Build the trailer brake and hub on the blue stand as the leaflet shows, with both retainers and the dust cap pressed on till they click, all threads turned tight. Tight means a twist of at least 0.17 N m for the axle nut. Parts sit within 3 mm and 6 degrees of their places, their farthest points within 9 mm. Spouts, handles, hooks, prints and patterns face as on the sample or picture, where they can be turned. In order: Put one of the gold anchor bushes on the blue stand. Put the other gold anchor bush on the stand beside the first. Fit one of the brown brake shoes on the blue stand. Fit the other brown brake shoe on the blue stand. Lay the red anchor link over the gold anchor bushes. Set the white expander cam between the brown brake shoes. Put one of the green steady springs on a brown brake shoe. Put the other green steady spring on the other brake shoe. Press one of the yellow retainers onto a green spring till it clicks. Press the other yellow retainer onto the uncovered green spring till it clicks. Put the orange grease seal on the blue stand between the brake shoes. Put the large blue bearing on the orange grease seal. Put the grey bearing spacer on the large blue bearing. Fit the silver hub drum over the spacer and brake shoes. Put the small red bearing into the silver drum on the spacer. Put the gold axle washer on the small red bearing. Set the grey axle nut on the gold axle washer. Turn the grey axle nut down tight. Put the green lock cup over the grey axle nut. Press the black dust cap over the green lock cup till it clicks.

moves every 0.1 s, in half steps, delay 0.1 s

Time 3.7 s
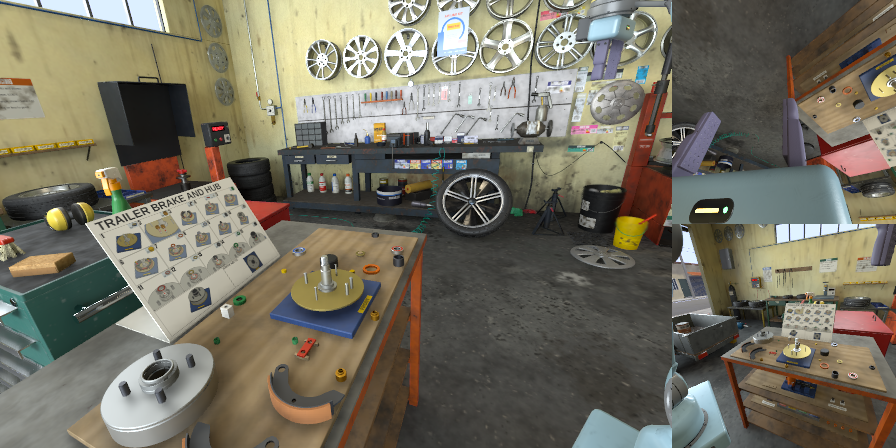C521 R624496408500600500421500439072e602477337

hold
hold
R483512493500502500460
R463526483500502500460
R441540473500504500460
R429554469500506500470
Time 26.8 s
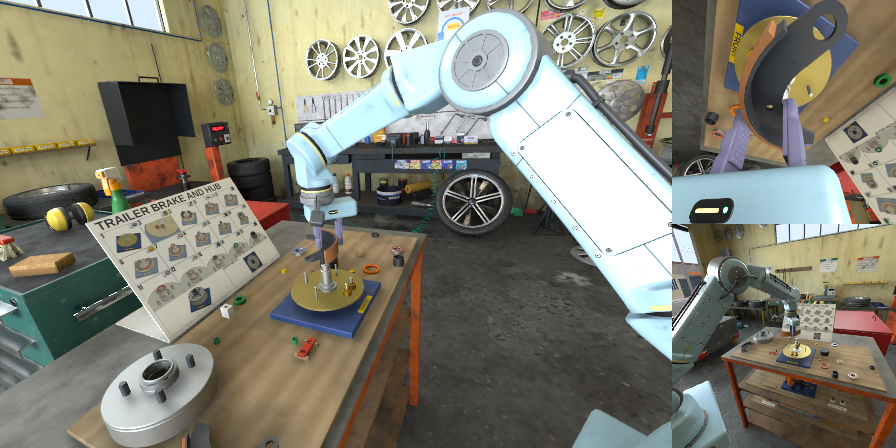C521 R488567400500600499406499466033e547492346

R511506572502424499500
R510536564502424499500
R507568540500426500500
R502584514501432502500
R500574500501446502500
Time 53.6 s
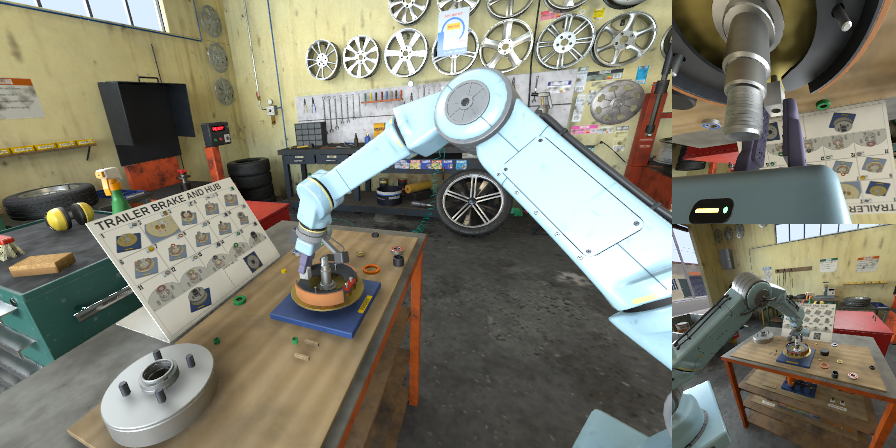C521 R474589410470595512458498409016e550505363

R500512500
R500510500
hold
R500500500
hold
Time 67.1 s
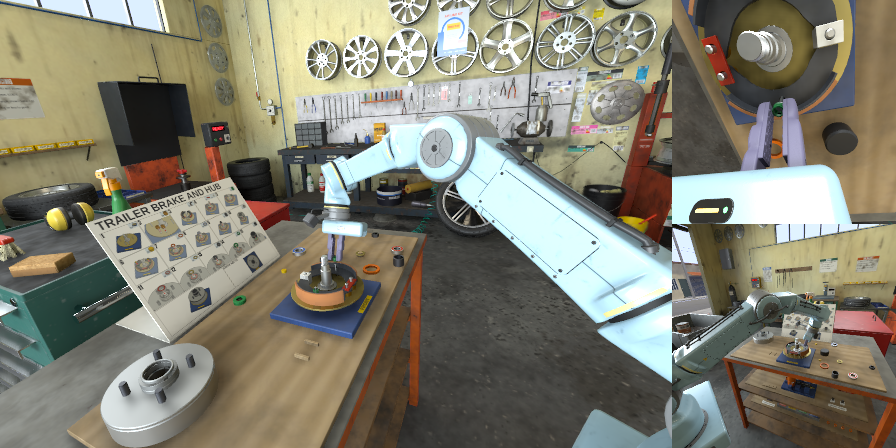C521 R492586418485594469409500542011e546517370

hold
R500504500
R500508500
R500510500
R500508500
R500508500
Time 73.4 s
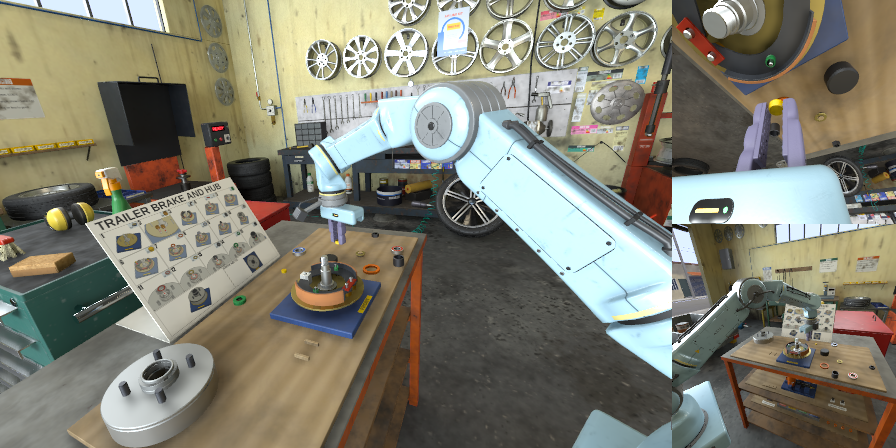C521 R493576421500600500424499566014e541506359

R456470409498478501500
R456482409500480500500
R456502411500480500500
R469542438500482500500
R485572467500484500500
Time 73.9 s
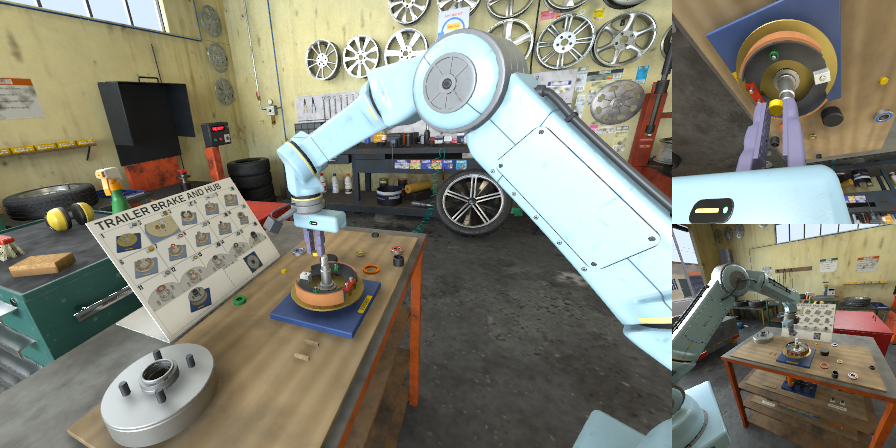C521 R482572396500600500413500549014e538495344

R494572487498488501500
R496552495500492500500
R500526500
R500508500500500500500
hold
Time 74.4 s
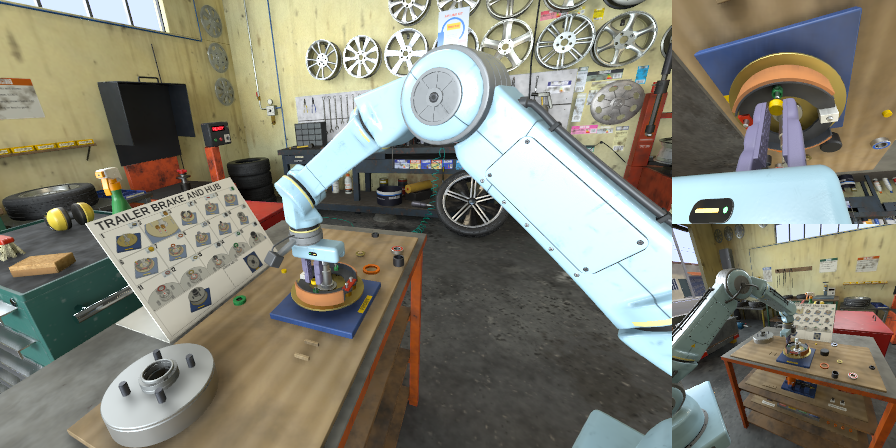C521 R480586394500600500409500542014e535498345

hold
R500506500
R500510500
R500512500
R500510500
R501510502
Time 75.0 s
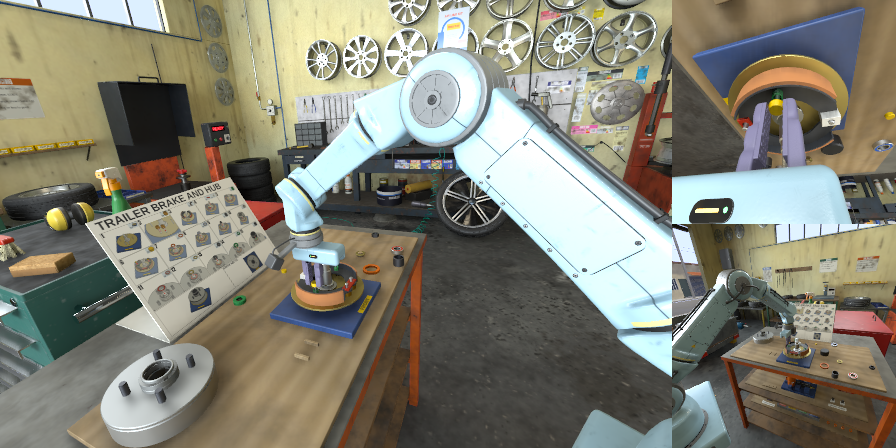C521 R480588394500600500409500542014e535499346

R501510502
R500506500
hold
hold
hold
R500500500500500500510
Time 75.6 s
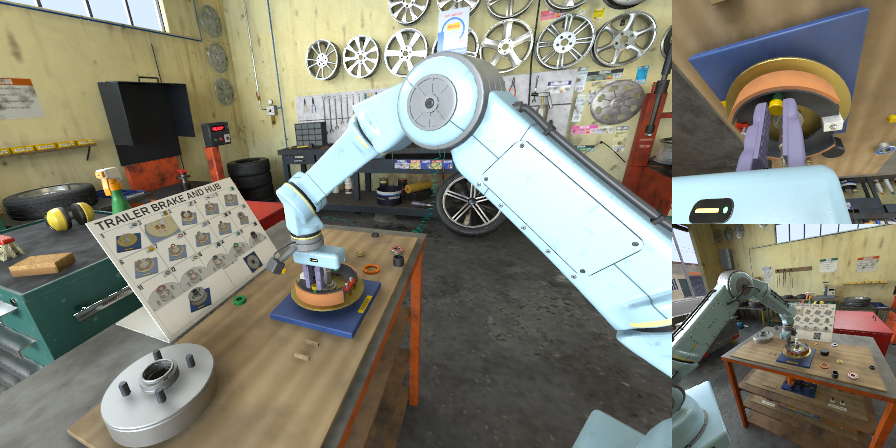C521 R480590394500600500409500542014e534500346

R500500500500500500506
hold
hold
R500492500
R502478499
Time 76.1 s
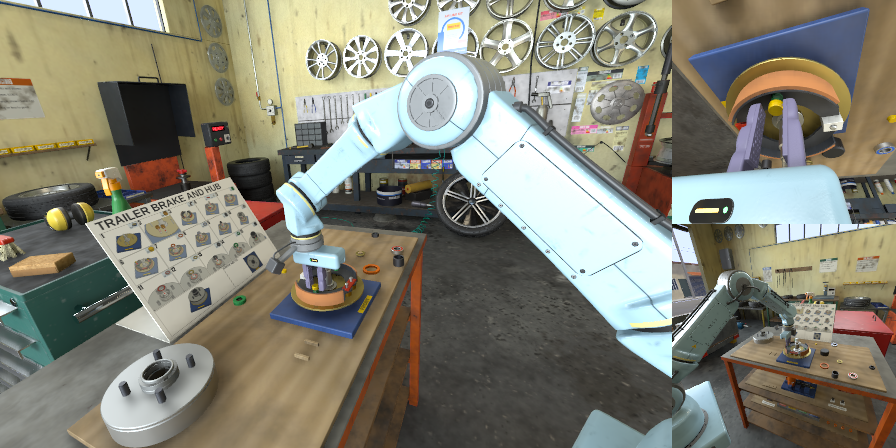C521 R480590394500600500409500542020e534500346

R507480496
R515498493
R515512493
R509512495
R502510499
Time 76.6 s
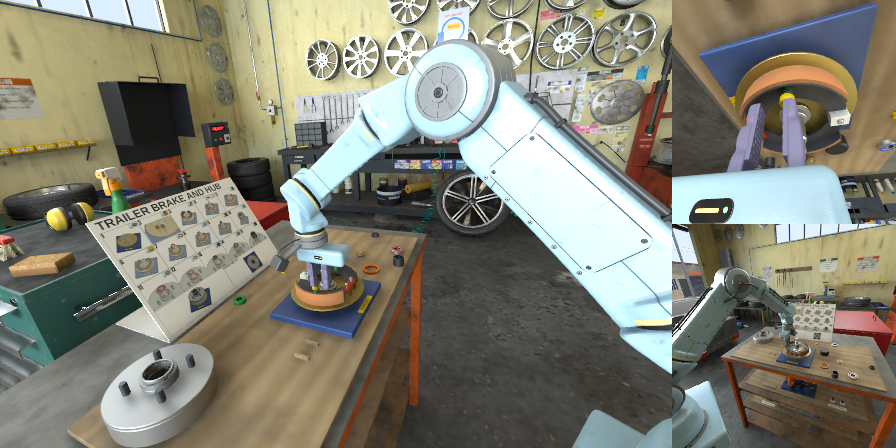C521 R483588392500600500409500542020e536497345

R500512500
R500516500
R500520500
R500520500
hold
hold
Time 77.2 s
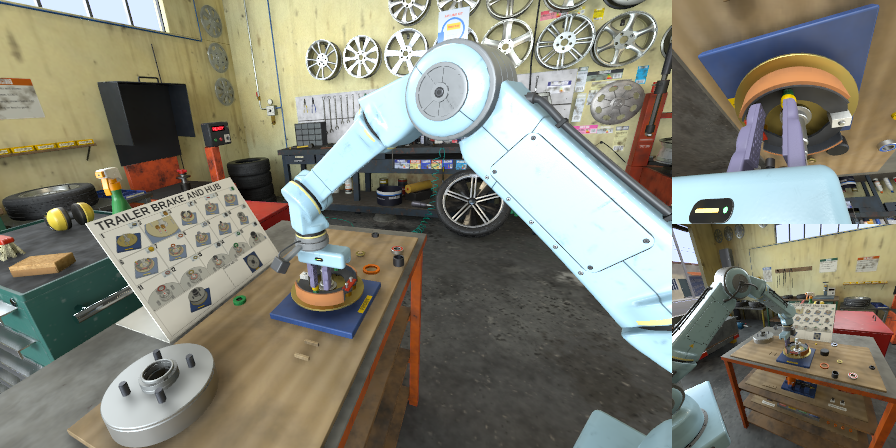C521 R483589392499600501409499542020e536497345

hold
R500510500
R500500500
R500484500
R499466503501504502505e511488496
R494448513504520505500e515482493
R487442530508538510500
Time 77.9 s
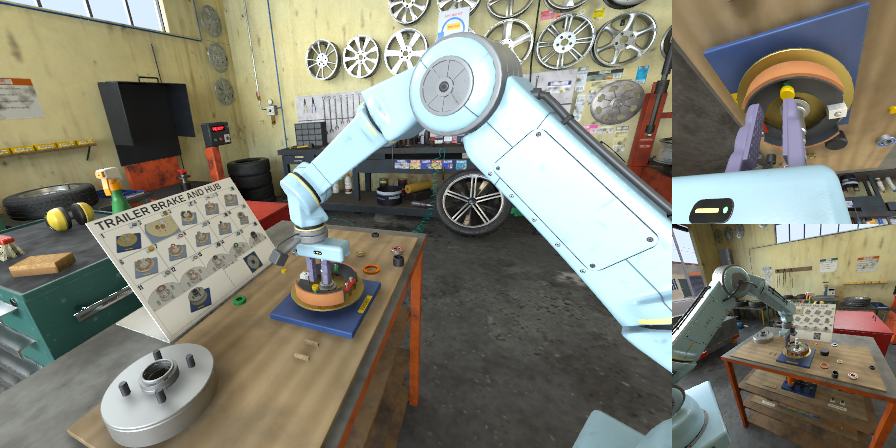C521 R483584393499600500411499545025e537496344

R471462558509554516500
R460496578508564518500
R455518588505568522500
R458524583506570525500
R460526578505568528500
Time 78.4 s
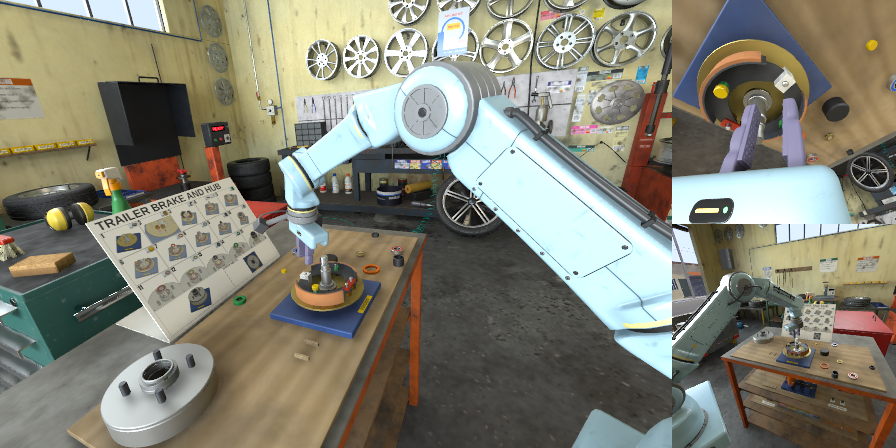C521 R474579411486598511450483585025e534501348

R458528579501568529500
R461528580499566530500
R462526578498564532500
R461528580495564535500
R460534583493564536500
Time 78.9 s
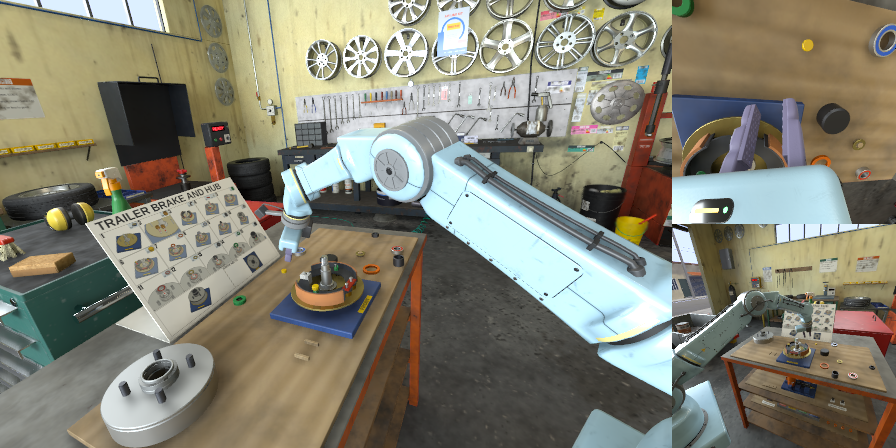C521 R462586432471592524516480597025e526517356

R464548575493560536500
R468558563492554534500
R481554540494538525500
R492544520495524518500
R498526507
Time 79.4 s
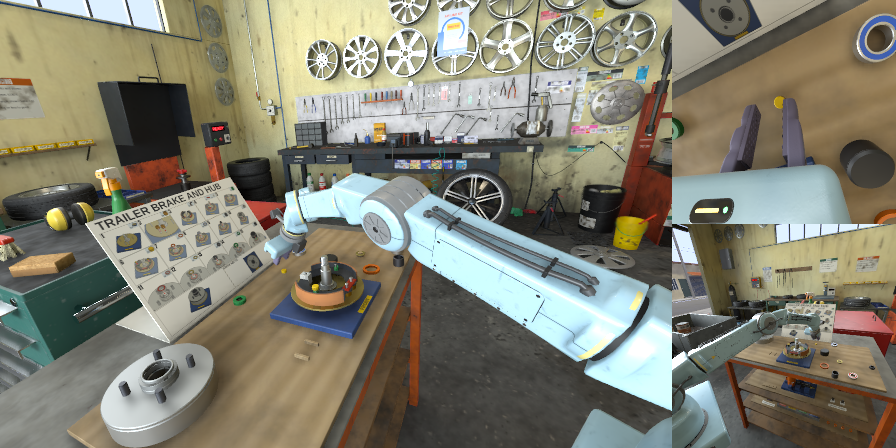C521 R454599448460585534562498579025e522540365

hold
R498500501501500502500
hold
R500502500
R500514500
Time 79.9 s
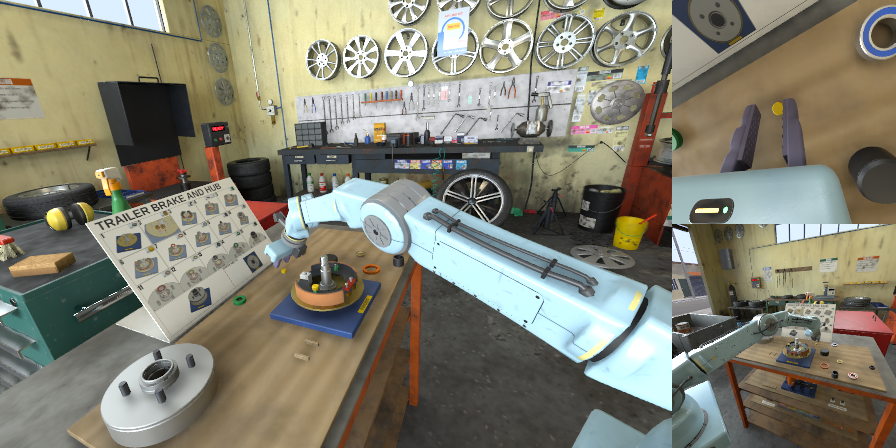C521 R454601449458584535564500577025e523541366

R500526500
R499528498
R499522498
R499512498
hold
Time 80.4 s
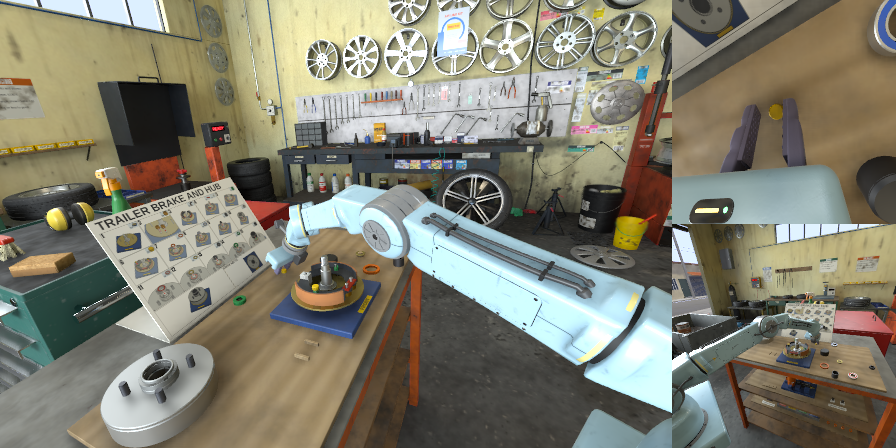C521 R454607448458584535564500577025e522544366

hold
R500500500500500500481
hold
hold
hold
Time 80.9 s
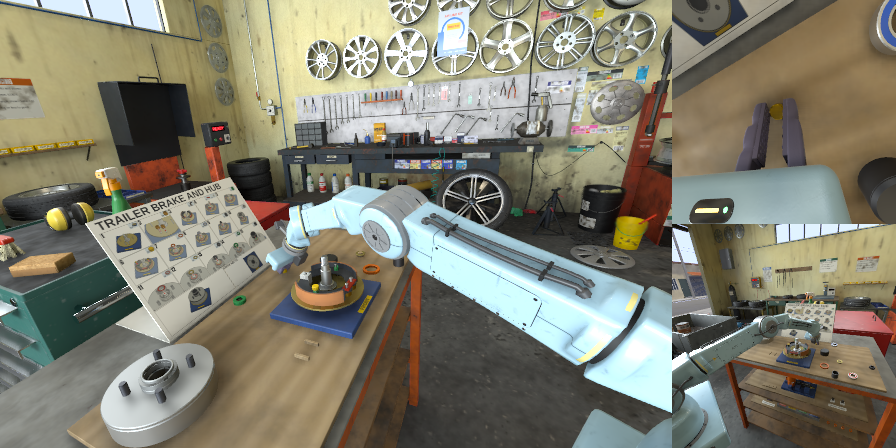C521 R454607448458584535564500577015e522544366

hold
hold
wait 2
R500484500
R500466500499498498500
R506446492498482492500
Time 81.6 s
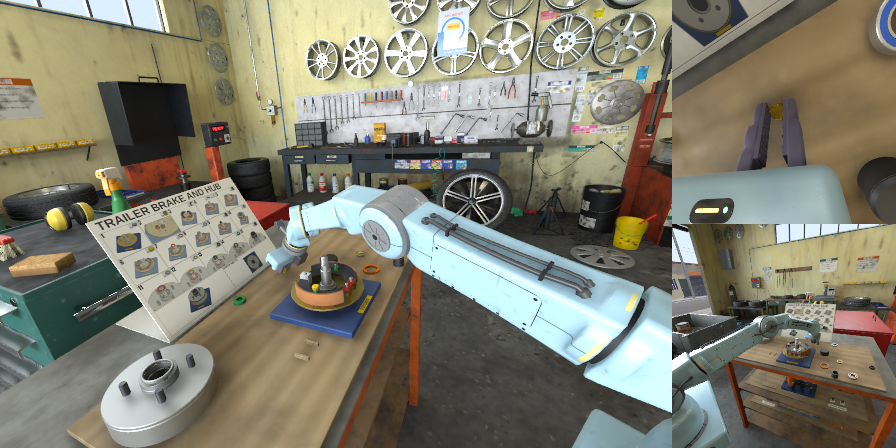C521 R454606448458584535564500577014e522543366

R516438484496462487500
R533438472495448485500
R546450462494440487500
R555464455492438490500
R558478454493436492500
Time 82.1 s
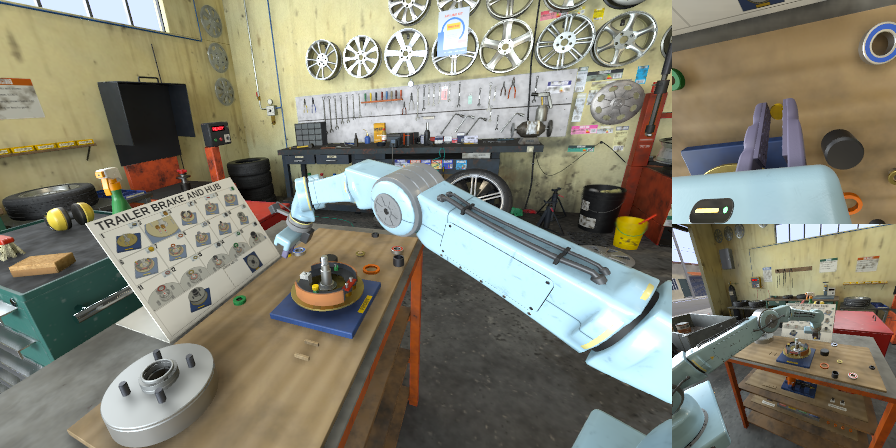C521 R460591442457589517532498595014e529533368

R558484452494436496500
R560482451494436500500e556460515
R562482450493436504500
R562484450492436509500
R563488448491438511500
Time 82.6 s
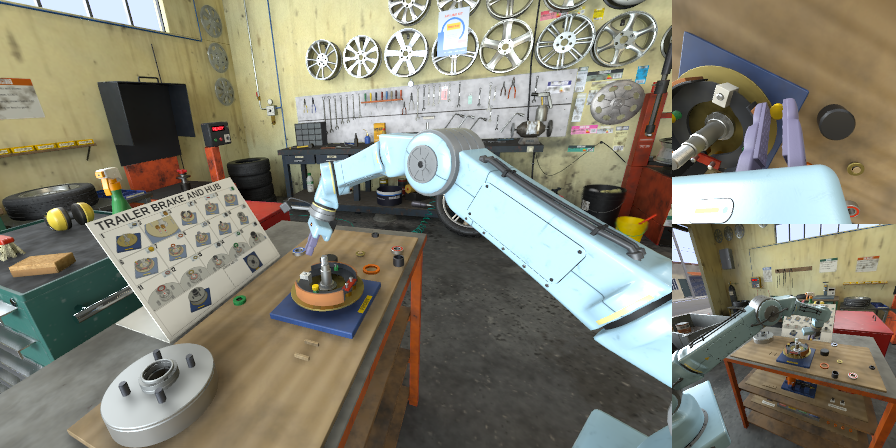C521 R477585430458590487473501596014e543520371

R563492448492442513500
R548504461496458512500
R531518473497470509500
R515516487497484505500
hold
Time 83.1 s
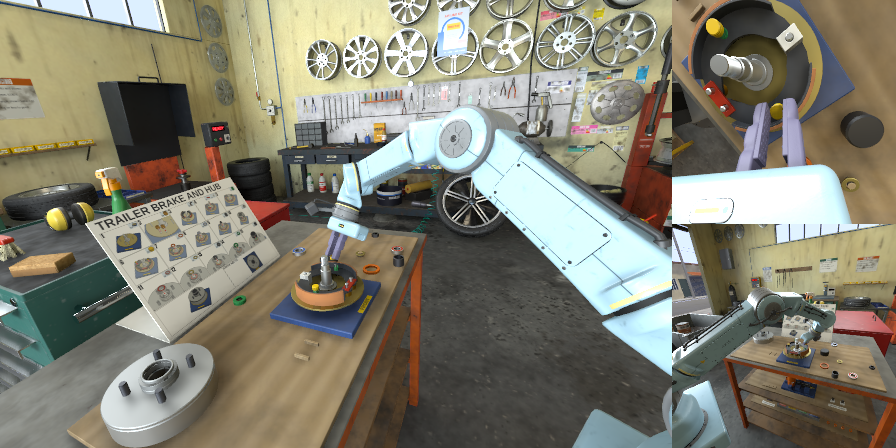C521 R490585419459584464434500575014e555515373

hold
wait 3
R501502502
R501506502
R501510502
R500510500
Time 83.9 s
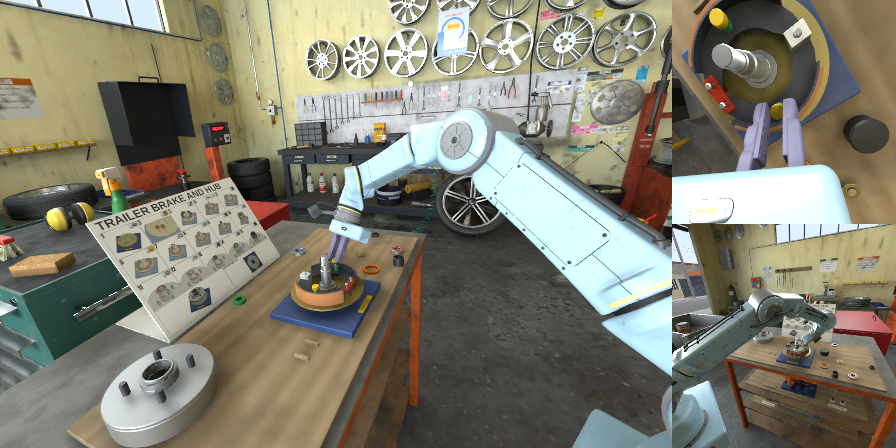C521 R491586418460584463432500574014e555516374

R500510500
R500510500
hold
hold
R500500500
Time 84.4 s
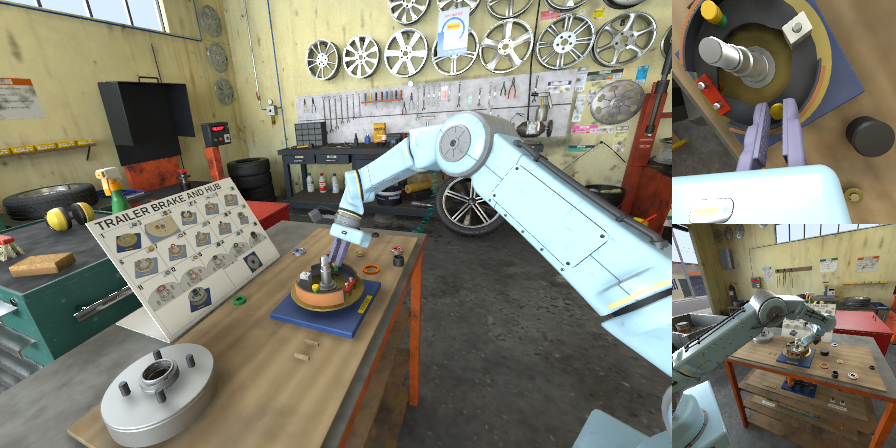C521 R491589418460584463432500574014e555517375

hold
R500500500500500500510
R500500500500500500506
hold
hold
hold
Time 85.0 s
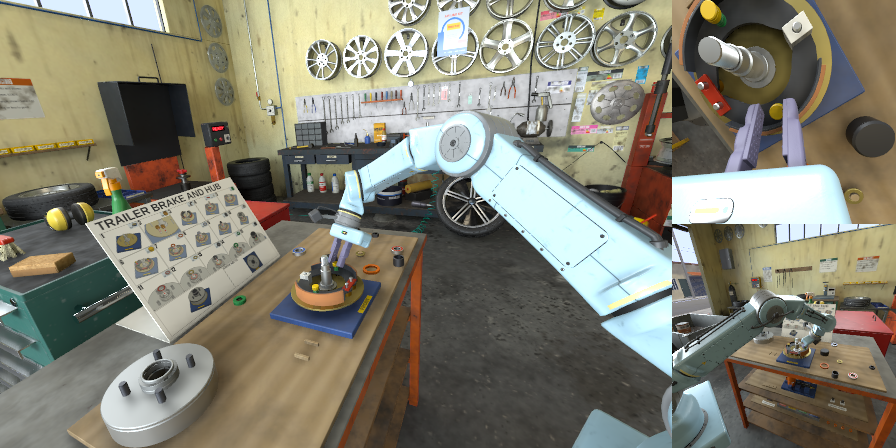C521 R491589418460584463432500574020e555517375

hold
R498498501503500497500
R499498503511500488500
R501496502520500479500
R501496502525500473500
R501496502525500473500
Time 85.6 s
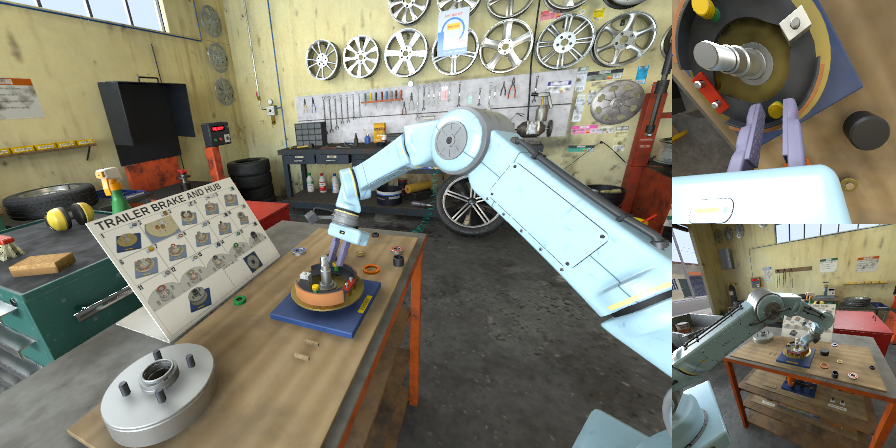C521 R491589419467589470432500574020e552514371

R501498502525500473500
R503496503525500473500
R503496503526500470500
R503496501525500473500
R504490494513500483500
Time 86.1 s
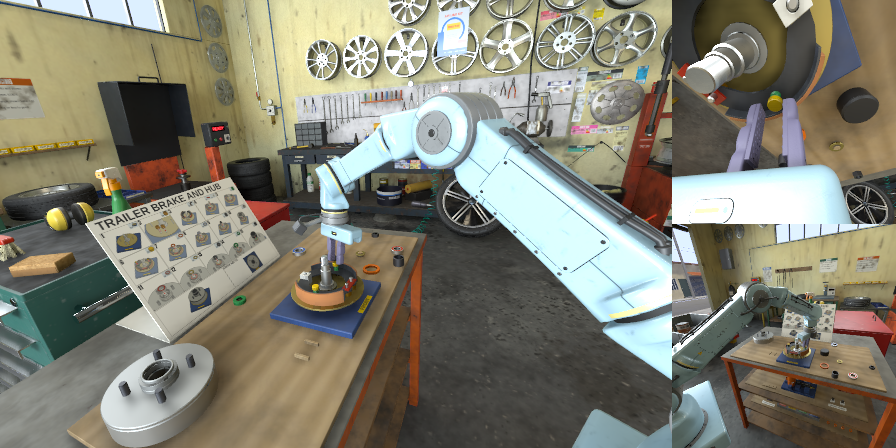C521 R491588420492599493432500574020e541509361

R510488491504500494500
R513498489
R508512487
R504516492
R501512497
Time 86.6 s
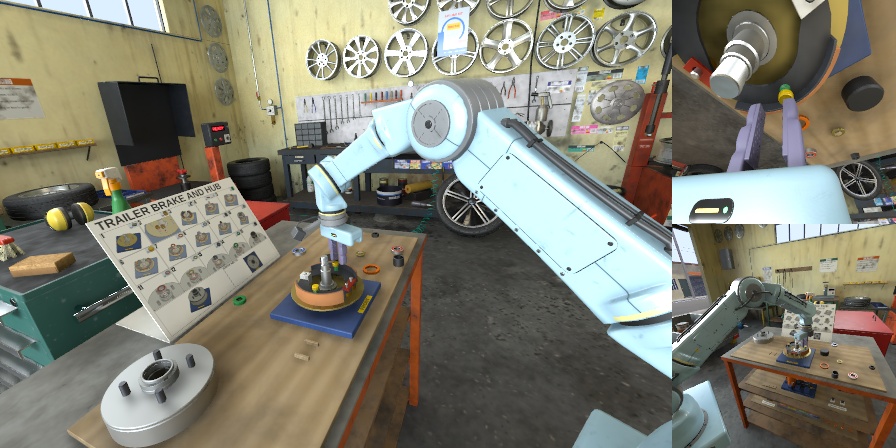C521 R494587417499600500432500574020e539505357

R500510500
R500512500
R500516500
R500518500
R500520500
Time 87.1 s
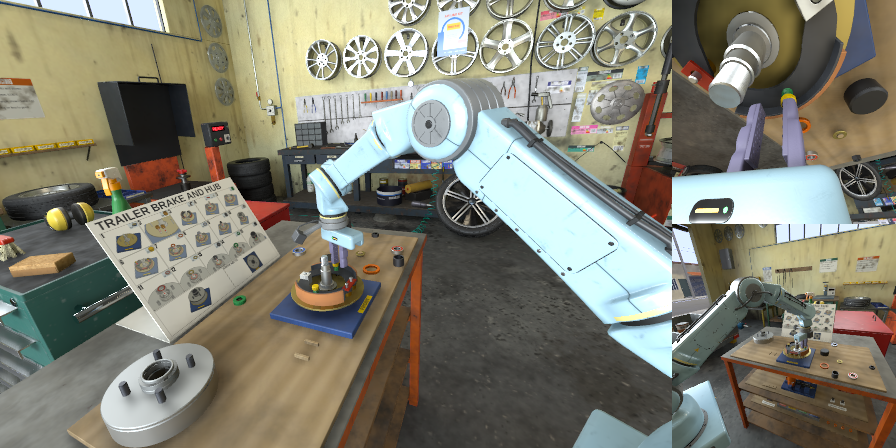C521 R494589417499600500432499574020e539505357

hold
hold
R500508500
R500498500
R500484500
R503470503498502501538
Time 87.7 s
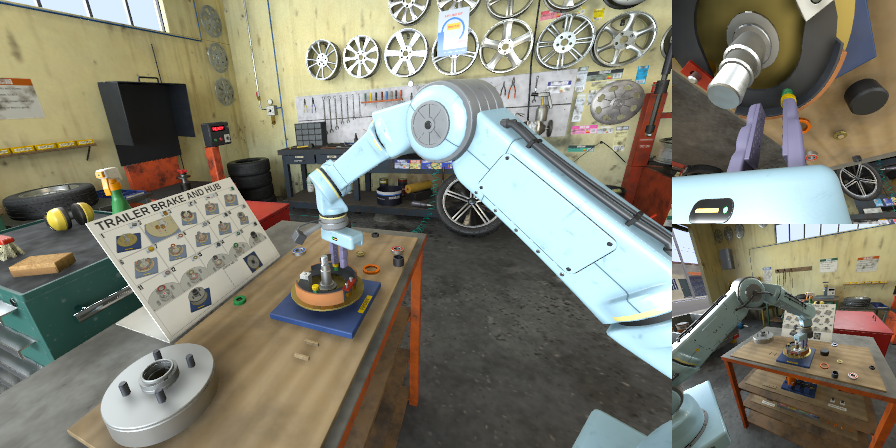C521 R494589417499600499432500574020e539505357

R515480520494504508500
R529500543491508518500e543512541
R537518555488512523500e552524555
R534522552487514523500
R533526548485514524500
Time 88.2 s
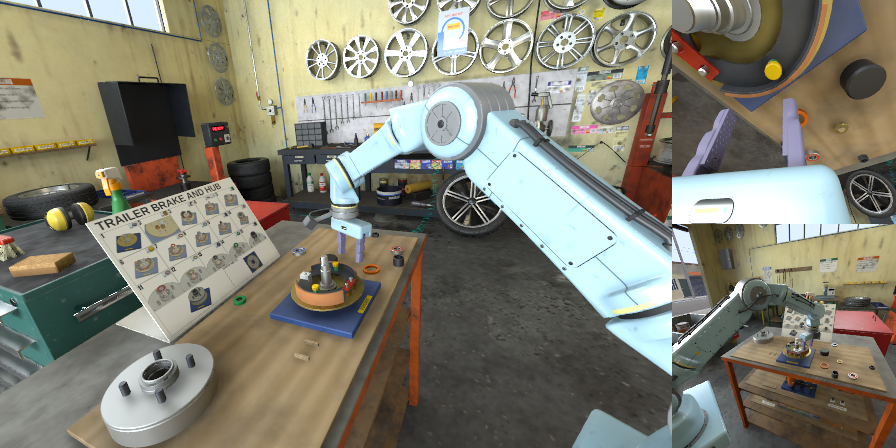C521 R499586425489599494437498578058e547507364

R533524550483512525500
R531524549483512525500
R530526547485512524500
R532530546485512524500
R531536544484512522500
